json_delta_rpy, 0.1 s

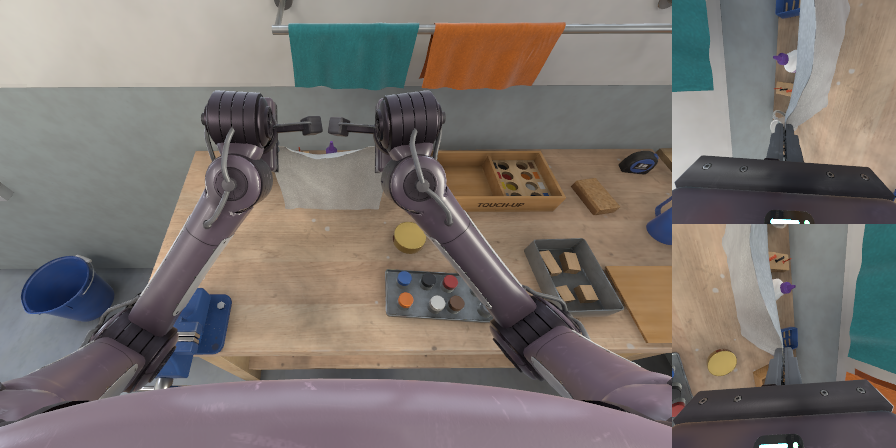R 578 -89 285, 64 0 -77, 77 0 64, 2. L 579 122 286, 64 1 -77, -77 0 -64, 2. Base. Head 0 56. Camera 127 0 689, 56 0 -83, 0 -100 0

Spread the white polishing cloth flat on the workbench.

{"right": {"position": {"x": -2.3, "y": 0.5, "z": -13.6}, "grip": 0.00}, "left": {"position": {"x": -1.7, "y": 0.6, "z": -14.0}, "rotation": {"roll": -0.3, "pitch": -0.2, "yaw": -0.3}, "grip": 0.00}}
